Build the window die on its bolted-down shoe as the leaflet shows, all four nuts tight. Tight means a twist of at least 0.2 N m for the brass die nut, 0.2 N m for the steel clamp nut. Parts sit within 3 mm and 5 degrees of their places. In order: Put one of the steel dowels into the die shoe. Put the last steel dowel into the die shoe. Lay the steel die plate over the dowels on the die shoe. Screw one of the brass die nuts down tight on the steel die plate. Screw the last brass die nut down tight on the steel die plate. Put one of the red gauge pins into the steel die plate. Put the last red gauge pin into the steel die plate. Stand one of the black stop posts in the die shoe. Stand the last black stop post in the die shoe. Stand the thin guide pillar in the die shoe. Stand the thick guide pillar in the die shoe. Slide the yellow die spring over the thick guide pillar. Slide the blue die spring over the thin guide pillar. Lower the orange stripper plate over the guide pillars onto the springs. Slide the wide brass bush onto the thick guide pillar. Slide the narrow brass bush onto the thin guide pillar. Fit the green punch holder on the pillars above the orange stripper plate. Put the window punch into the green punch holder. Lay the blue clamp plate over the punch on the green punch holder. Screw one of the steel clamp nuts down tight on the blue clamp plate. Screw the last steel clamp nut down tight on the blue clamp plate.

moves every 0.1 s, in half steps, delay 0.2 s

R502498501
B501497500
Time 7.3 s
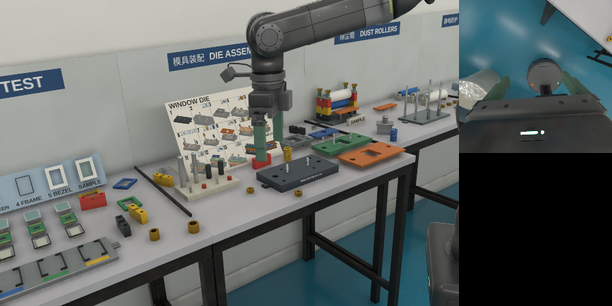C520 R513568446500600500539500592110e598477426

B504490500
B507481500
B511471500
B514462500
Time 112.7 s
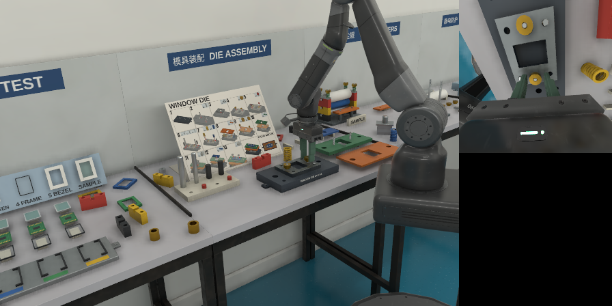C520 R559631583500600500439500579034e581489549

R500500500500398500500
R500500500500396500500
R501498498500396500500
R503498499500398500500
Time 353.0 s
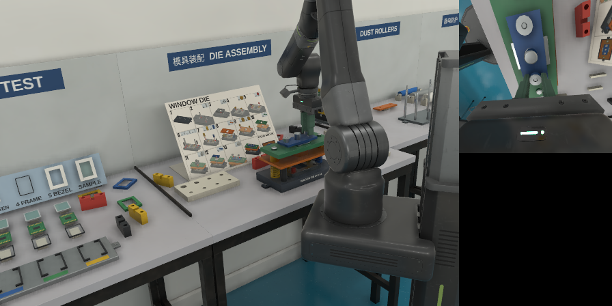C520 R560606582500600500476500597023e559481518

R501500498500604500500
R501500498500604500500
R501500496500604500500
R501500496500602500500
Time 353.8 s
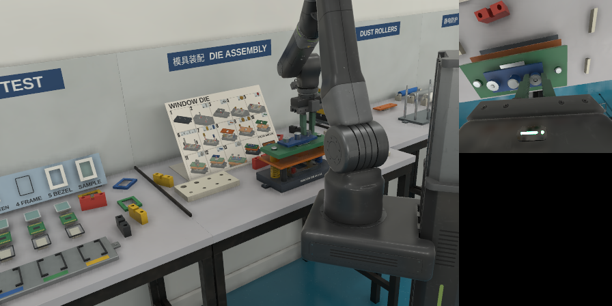C520 R560606583500600500597500524023e559481518

R499500496500602500500
R499500496500604500500
R499500496500604500500
R499500496500604500500
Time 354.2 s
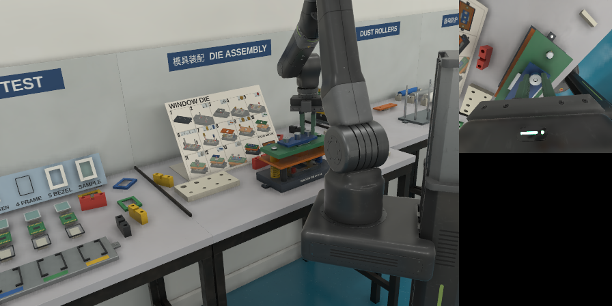C520 R560606583500600500586500449023e559481518

R499500497500602500500
R499500497500602500500
R499500497500604500500
R499500497500604500500
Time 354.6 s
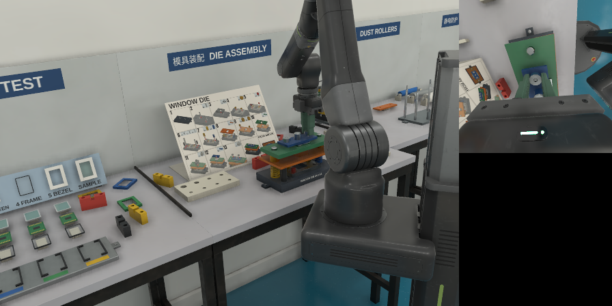C520 R560606583500600500524500403023e559481518

R499500497500602500500
R499500497500602500500
R499500497500604500500
R499500497500596500500
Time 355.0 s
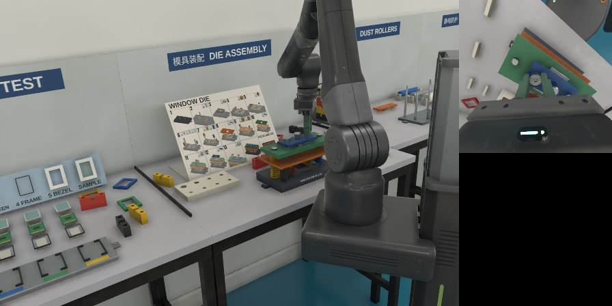C520 R560606582500600500449500414023e559481518

R499500497500560500500
hold
hold
R499498497500500500500
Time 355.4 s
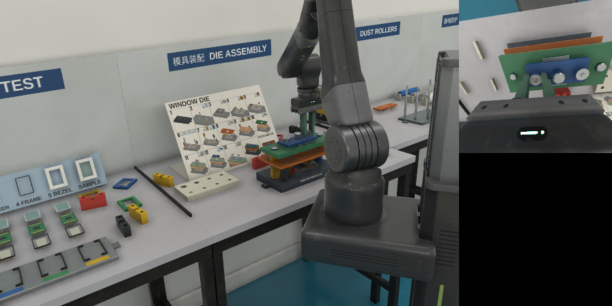C520 R560606582500600500411500455023e559481518

hold
R499498497500500500511
hold
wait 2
R501500498500492500500
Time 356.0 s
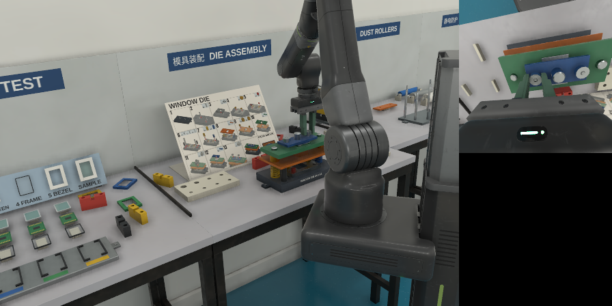C520 R560606582500600500411500455034e559481518

R501500498500456500500
R501500498500418500500
R499498497500400500500
R499498497500398500500
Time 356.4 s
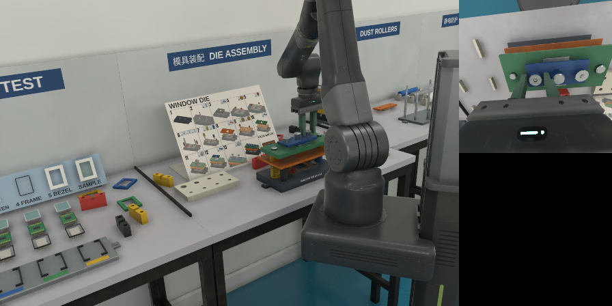C520 R560607582500600500424500436034e559481518

R501498498500398500500
R501500498500396500500
R498500499500396500500
R498500499500396500500
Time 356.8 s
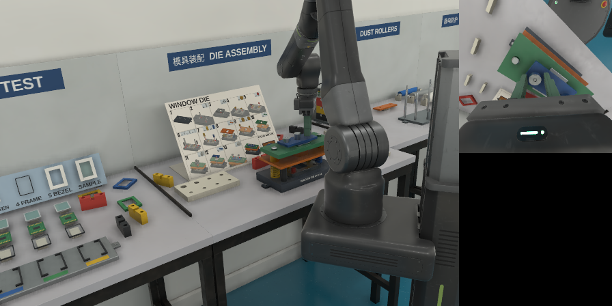C520 R560606582500600500491500400034e559481518

R501498498500396500500
R501498498500398500500
R499498497500398500500
R499500497500396500500
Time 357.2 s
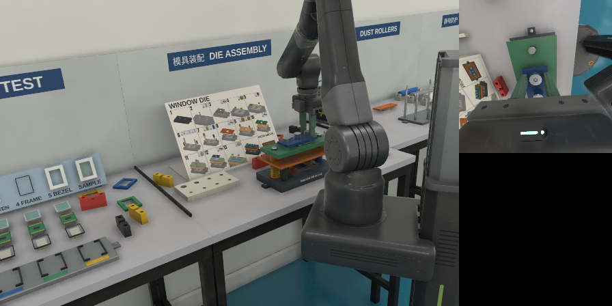C520 R560606582500600500565500424034e559481518

R499500497500396500500
R501498498500398500500
R501498498500398500500
R499498497500396500500
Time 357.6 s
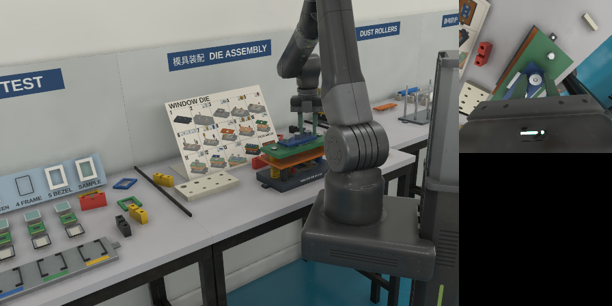C520 R560607582500600500600500492034e559481518

R499500497500396500500
R499500497500396500500
R501498498500398500500
R501498498502398501500
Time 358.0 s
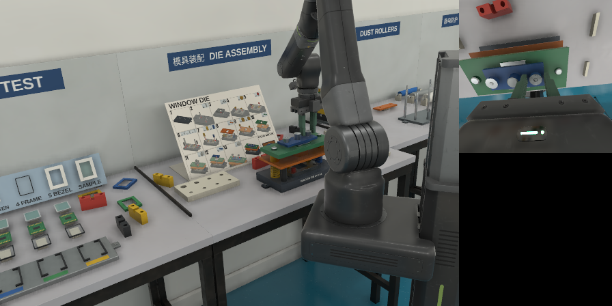C520 R560607582500600500576500565034e559481518

R499498497502396501500
R499500497500396500500
R501500498501396498500
R501498498501398498500
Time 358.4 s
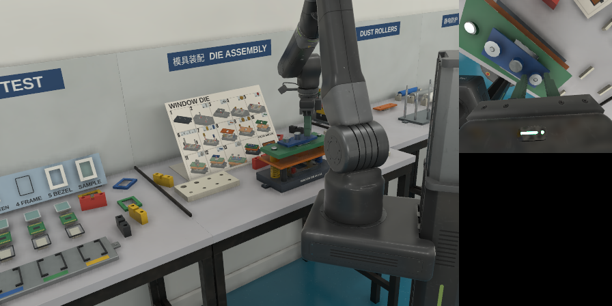C520 R560606582499600500508500600034e559481518

R499498497500398500500
R499498497500396500500
R501500498500396500500
R499500497500404500500
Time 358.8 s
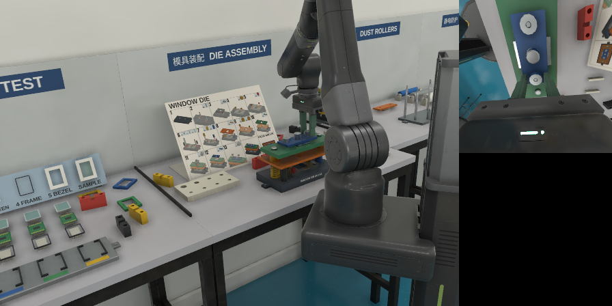C520 R560606582500600500435500576034e559481518

R499498497500440500500
hold
hold
R501500498502500501466
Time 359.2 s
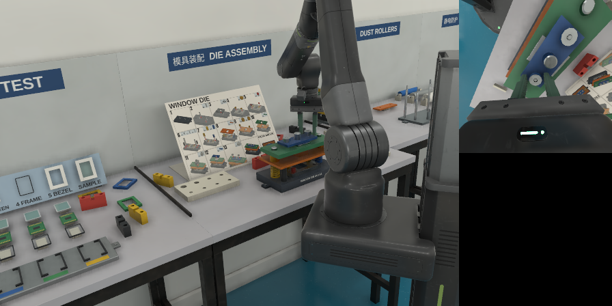C520 R560606582500600499404500529034e559481518

hold
hold
hold
hold
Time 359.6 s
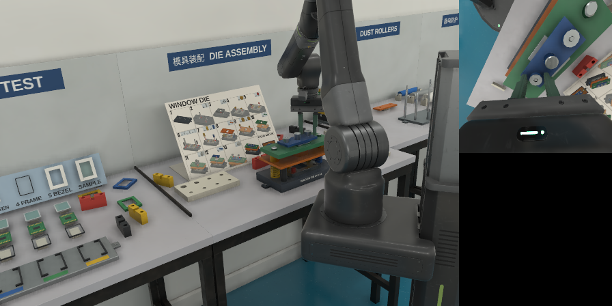C520 R560607582500600500404500529029e559481518

hold
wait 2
R499498497500544500500
R499498497500588500500
R499498497500602500500
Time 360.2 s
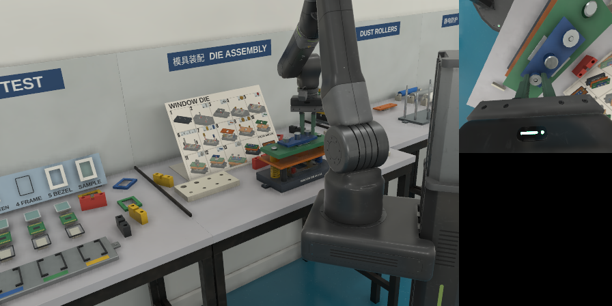C520 R560607582500600500409500542023e559481518

R501498498500602500500
R501498498499604502500
R501498498499604502500
R501498498500604500500
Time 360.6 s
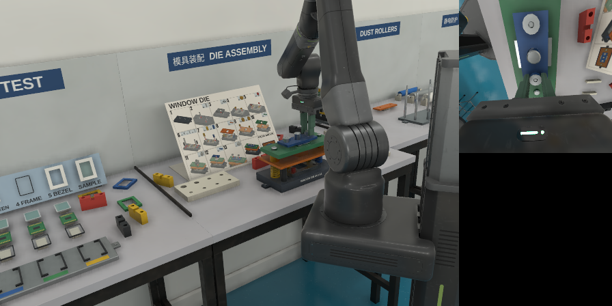C520 R560607582500600500465500594023e559481518

R501498498500604500500
R501498498500604500500
R501498498500602500500
R501498496500602500500
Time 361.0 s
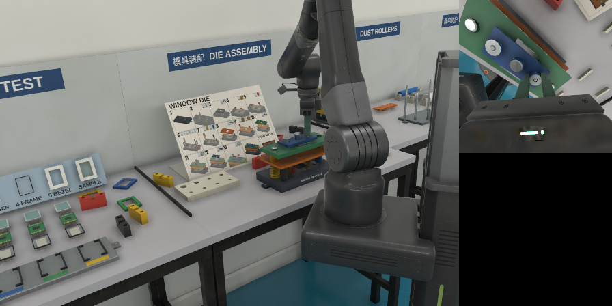C520 R560607583500600500542500591023e559481518

R501498496500604500500
R499498496500604500500
R499498496500604500500
R499498496500604500500
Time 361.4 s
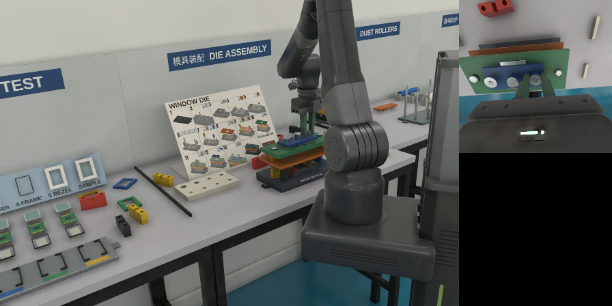C520 R560607583500600500594500534023e559481518

R499498496500602500500
R499498496500602500500
R499498496500604500500
R499498496500604500500
